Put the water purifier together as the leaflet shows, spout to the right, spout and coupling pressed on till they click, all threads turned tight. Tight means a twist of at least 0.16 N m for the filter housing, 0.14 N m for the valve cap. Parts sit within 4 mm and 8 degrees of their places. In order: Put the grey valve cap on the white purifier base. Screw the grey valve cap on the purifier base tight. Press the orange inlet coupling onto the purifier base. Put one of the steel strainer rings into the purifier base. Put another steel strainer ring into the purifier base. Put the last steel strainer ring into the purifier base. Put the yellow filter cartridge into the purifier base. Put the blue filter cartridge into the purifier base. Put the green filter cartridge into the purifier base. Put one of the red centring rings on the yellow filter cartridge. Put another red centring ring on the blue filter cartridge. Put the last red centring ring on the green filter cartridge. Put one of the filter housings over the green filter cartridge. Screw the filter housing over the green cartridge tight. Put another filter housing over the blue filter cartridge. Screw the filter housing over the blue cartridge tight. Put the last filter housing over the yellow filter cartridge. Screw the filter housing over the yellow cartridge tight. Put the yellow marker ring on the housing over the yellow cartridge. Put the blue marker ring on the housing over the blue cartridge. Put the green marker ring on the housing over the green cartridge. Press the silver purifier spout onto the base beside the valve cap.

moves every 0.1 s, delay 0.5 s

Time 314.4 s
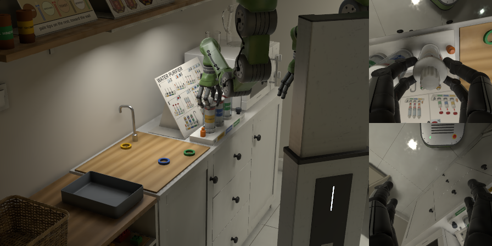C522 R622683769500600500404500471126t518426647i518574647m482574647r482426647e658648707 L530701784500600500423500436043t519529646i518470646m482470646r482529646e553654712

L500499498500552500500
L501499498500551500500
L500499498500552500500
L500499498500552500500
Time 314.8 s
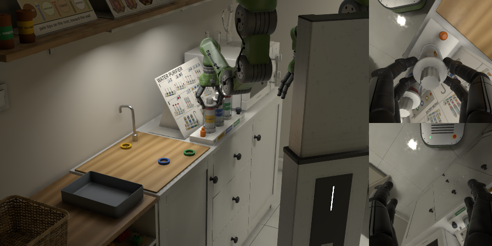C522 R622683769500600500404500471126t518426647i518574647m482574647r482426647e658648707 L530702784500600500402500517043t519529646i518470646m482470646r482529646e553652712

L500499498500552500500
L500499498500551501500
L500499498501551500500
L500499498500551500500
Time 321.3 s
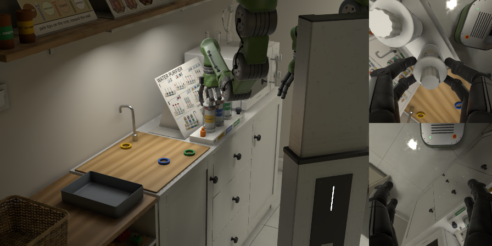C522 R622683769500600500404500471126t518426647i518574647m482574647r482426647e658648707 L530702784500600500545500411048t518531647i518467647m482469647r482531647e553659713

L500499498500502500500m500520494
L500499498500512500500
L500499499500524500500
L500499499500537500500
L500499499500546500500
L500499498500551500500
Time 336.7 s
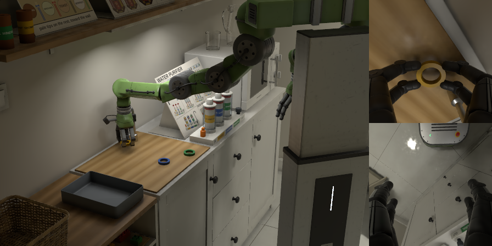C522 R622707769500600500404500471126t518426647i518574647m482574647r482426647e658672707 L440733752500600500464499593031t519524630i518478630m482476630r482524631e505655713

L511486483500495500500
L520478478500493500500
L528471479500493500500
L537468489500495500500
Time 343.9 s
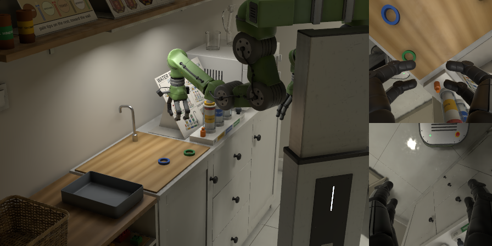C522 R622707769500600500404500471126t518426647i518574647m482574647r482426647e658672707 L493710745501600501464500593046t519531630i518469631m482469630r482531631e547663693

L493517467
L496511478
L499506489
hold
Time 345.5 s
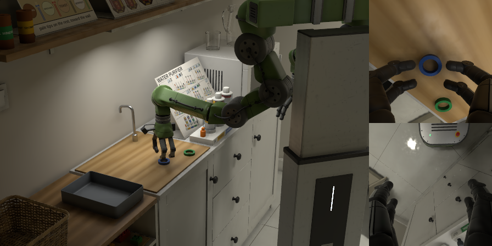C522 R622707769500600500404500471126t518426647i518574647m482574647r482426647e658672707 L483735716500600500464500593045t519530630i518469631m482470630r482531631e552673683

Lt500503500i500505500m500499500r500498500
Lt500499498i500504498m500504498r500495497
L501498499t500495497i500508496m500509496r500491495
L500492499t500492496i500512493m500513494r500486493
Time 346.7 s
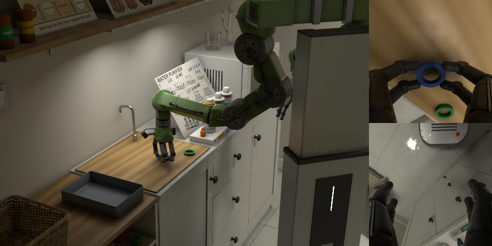C522 R622707769500600500404500471126t518426647i518574647m482574647r482426647e658672707 L482733716499600500464499593031t519524630i518477631m482477630r482524631e553672683

L506488519
L509481531
L513476539
L517473543500499500500
L521472543
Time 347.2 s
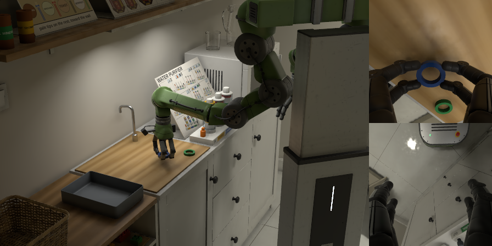C522 R622707769500600500404500471126t518426647i518574647m482574647r482426647e658672707 L483732717500600500464500593031t519524630i518477631m482477630r482524631e552672683

L524472542
L526472542
L526471542
L525472542
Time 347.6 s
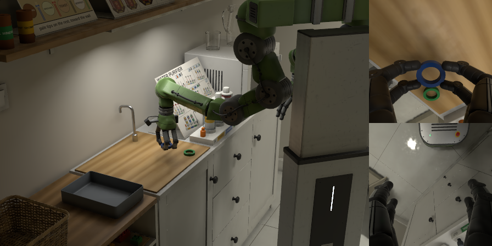C522 R622707769500600500404500471126t518426647i518574647m482574647r482426647e658672707 L488722733499600500463500593031t519524630i518477631m482477630r482524631e550669688

L525472542
L525472542500501499500
L526472542
L527474542
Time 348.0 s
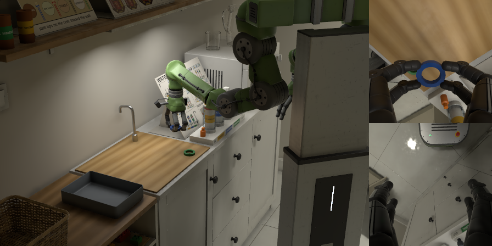C522 R622707769500600500404500471126t518426647i518574647m482574647r482426647e658672707 L498710752499600500463500593031t519524630i518477631m482477630r482524631e548664695

L530477542
L533481540
L537486538
L540492537
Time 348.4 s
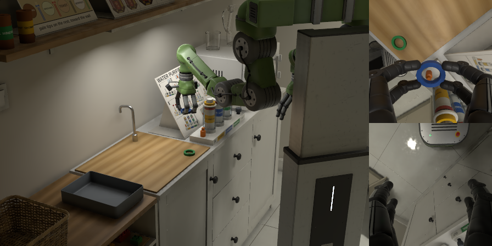C522 R622707769500600500404500471126t518426647i518574647m482574647r482426647e658672707 L508699770499600499464501593031t519524630i518477631m482477630r482524631e546657707

L541498534
L539503529
L531505521
L521504514
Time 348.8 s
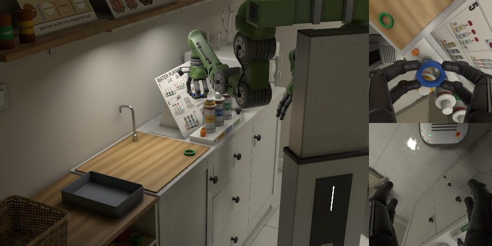C522 R622707769500600500404500471126t518426647i518574647m482574647r482426647e658672707 L520691787500600499464501593031t519524630i518477631m482477630r482524631e548650720

L510502506
hold
hold
hold
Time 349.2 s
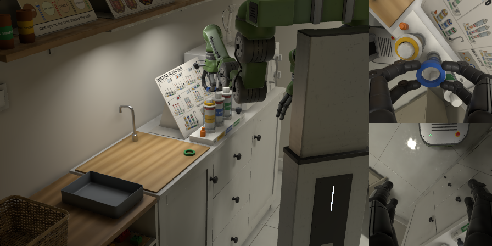C522 R622707769500600500404500471126t518426647i518574647m482574647r482426647e658672707 L538691802500600499464501593031t519524630i518477631m482477630r482524631e553650730

hold
hold
L499506499
L499512498
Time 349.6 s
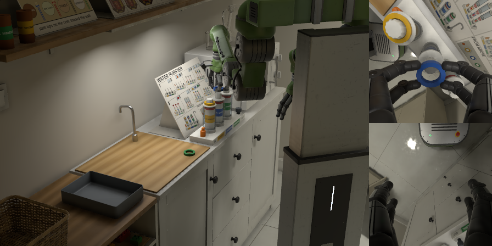C522 R622707769500600500404500471126t518426647i518574647m482574647r482426647e658672707 L540692804500600499464500593031t519524630i518477631m482477630r482524631e554650731

L499514498501500500500
L500513499
L500512499
L500513499
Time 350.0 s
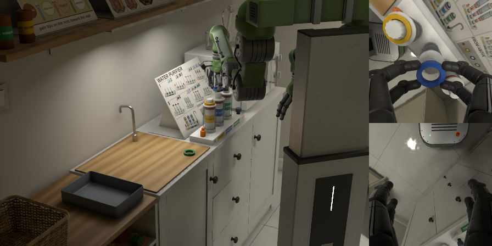C522 R622707769500600500404500471126t518426647i518574647m482574647r482426647e658672707 L540694804500600499464500593031t519524630i518477631m482477630r482524631e554651731

L500508499
hold
hold
Lt500495498i500509496m500509496r500490496
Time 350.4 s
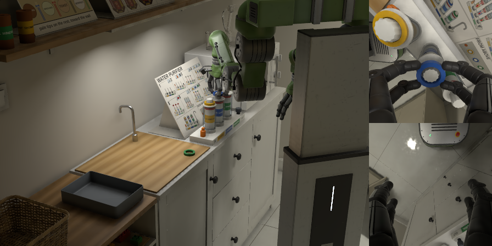C522 R622707769500600500404500471126t518426647i518574647m482574647r482426647e658672707 L540699804500600500464500593031t519524630i518477631m482477630r482524631e554655730

Lt500498499i500503499m500503499r500496499
Lt500501500i500499500m500499500r500501500
Lt500502500
Lt500503500i500498500m500498500r500502500
Lt500503500i500497500m500497500r500503500
Lt500505500i500493500m500494500r500506500
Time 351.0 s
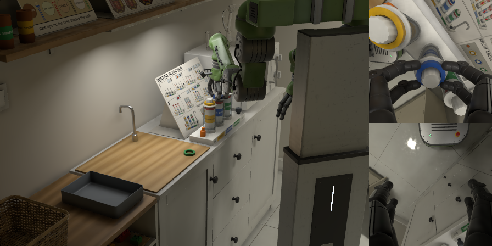C522 R622707769500600500404500471126t518426647i518574647m482574647r482426647e658672707 L540701804500600500464500593031t519524630i518477631m482477630r482524631e554657730

hold
hold
Lt500501501r500501500
L500498499
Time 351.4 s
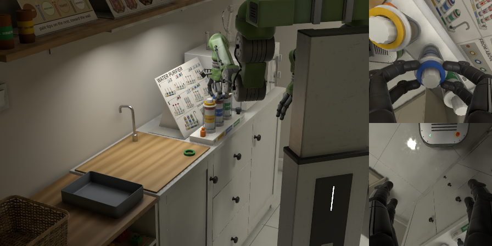C522 R622707769500600500404500471126t518426647i518574647m482574647r482426647e658672707 L540701804500600500464500593036t519527630i518475631m482475630r482526631e554657730

L499489498
L497480496
L488476489
L477477480
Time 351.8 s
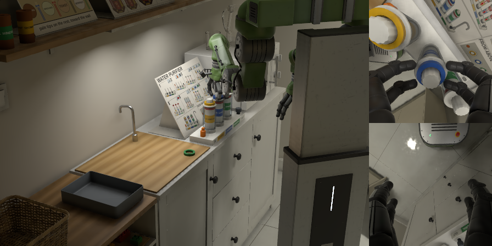C522 R622707769500600500404500471126t518426647i518574647m482574647r482426647e658672707 L540701804500600500464500593046t519531630i518469631m482470630r482531631e554657730

L468484470
L463492463
L462501460
L463507458
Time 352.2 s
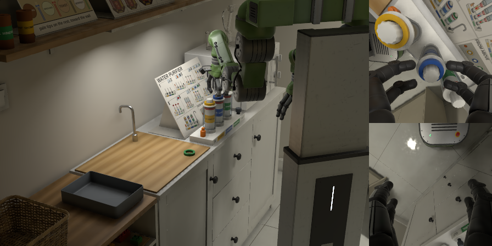C522 R622707769500600500404500471126t518426647i518574647m482574647r482426647e658672707 L536693801500600501464499593046t519531631i518469631m482470630r482531631e553653729

L466511457
L468514456
L469516455
L470516455
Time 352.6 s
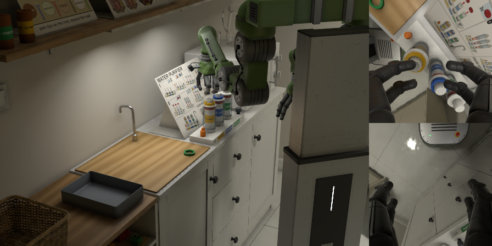C522 R622707769500600500404500471126t518426647i518574647m482574647r482426647e658672707 L523691788500600501464499593046t519531631i518469631m482470630r482531631e549652718

L470516454
L470515454
L470514454
L471512455
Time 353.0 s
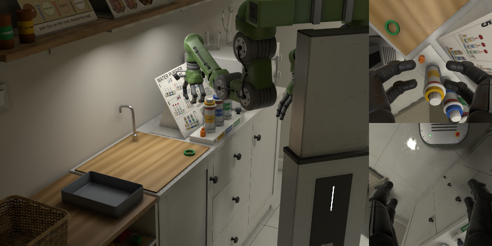C522 R622707769500600500404500471126t518426647i518574647m482574647r482426647e658672707 L509696769500600501464499593046t519531631i518469631m482470630r482531631e547657705

L471512454
L472512454
L472511453
L473511452
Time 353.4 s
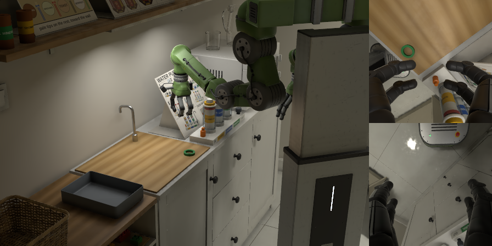C522 R622707769500600500404500471126t518426647i518574647m482574647r482426647e658672707 L495703747500600501464499593046t519531631i518469631m482470630r482531631e547660695

L475512452
L478513451
L483515450
L491517450
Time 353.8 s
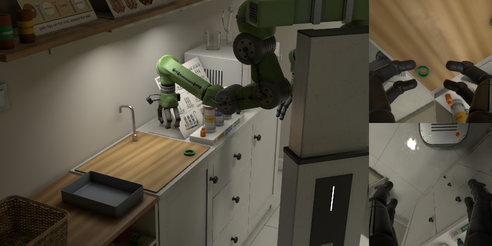C522 R622707769500600500404500471126t518426647i518574647m482574647r482426647e658672707 L484708729501600501464499593046t519531631i518469631m482470630r482531631e547662688

L507518455
L521519463
L534519474
L540518483
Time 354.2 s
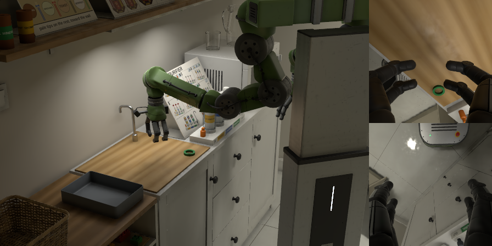C522 R622707769500600500404500471126t518426647i518574647m482574647r482426647e658672707 L474715706501600501464499593046t519531631i518469631m482470630r482531631e546664683

L534514490
L523510496
L512505499
L504502500
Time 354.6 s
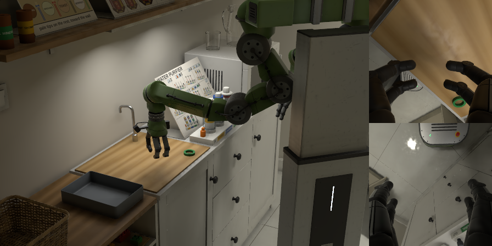C522 R622707769500600500404500471126t518426647i518574647m482574647r482426647e658672707 L484723692500600501464499593046t519531631i518469631m482470630r482531631e557668679

hold
hold
hold
B506496500
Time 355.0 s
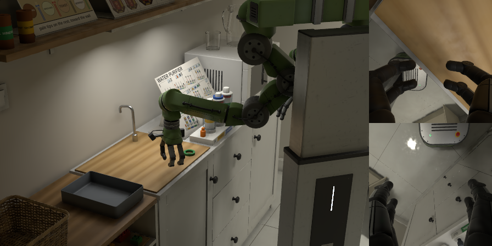C522 R622707769500600500404500471126t518426647i518574647m482574647r482426647e658672707 L493727690500600500464499593046t519531631i518469631m482470630r482531631e568669677

B517488500
B529480501
B539473501
B546469501
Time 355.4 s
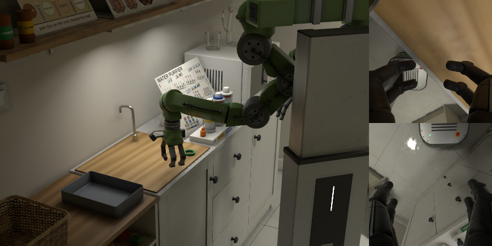C522 R622707769500600500404500471126t518426647i518574647m482574647r482426647e658672707 L493727690500600500464500593046t519531631i518469631m482470630r482531631e568669677

B550466501
B549467501
B545469500
B538474500
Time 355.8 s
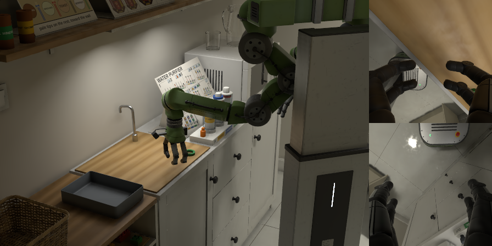C522 R627706784500600500404500471126t518426647i518574647m482574647r482426647e662672720 L498727705500600501464499593046t519531631i518469631m482470630r482531631e573669689

B529481501
B517489501
hold
hold
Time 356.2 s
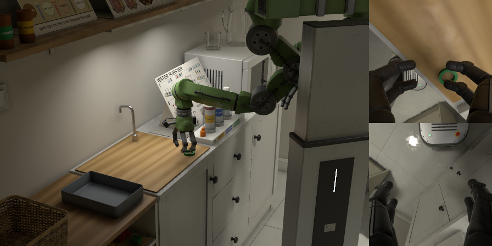C522 R634707807500600499404500471126t518426647i518574647m482574647r482426647e669672744 L505727727500600500463500593046t519531631i518469631m482470630r482531631e580669713

hold
hold
hold
hold
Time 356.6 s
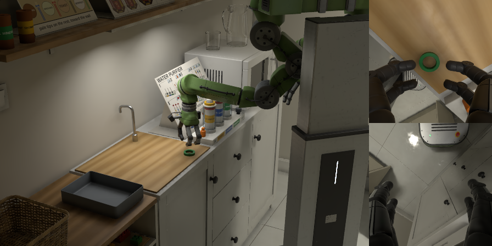C522 R637707817500600499404500471126t518426647i518574647m482574647r482426647e672672753 L508727737500600500463500593046t519531631i518469631m482470630r482531631e583669723

hold
hold
hold
L501506498
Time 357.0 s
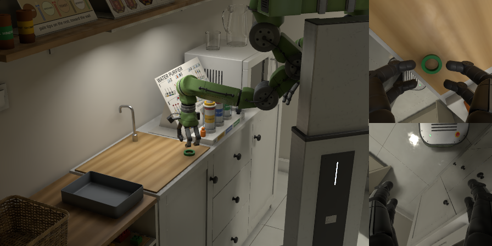C522 R636706815500600500404500471126t518426647i518574647m482574647r482426647e672672753 L507727735500600501463499593046t519531631i518469631m482470630r482531631e583669722

L502514499
L502521500
L502524500t500498500i500503500m500502501r500497500
L502521500t500496500i500505500m500505501r500495500
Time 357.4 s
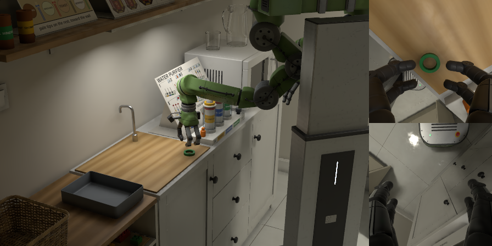C522 R636707815500600500404500471126t518426647i518574647m482574647r482426647e672672754 L507727736500600500463500593046t519531631i518469631m482470630r482531631e583669723

L501515499i500505500r500495500
L500507499t500495500i500505500m500505500r500495500
Lt500496500i500505500m500505500r500495500
Li500505500m500505500r500495500
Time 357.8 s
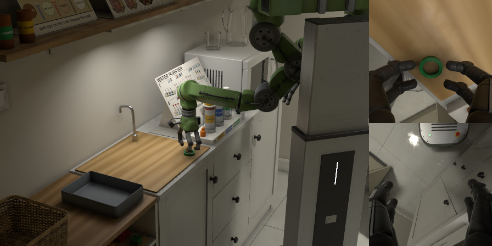C522 R636707815500600500404500471126t518426647i518574647m482574647r482426647e672672754 L508736736500600500463500593044t519530631i518470631m482470631r482530631e583672722

Lt500497500i500505500m500501500r500499500
Lt500502499i500501499m500501499r500499499
L501499500t500499498i500505497m500506497r500493497
L501493500t500496497i500509495m500510495r500489495
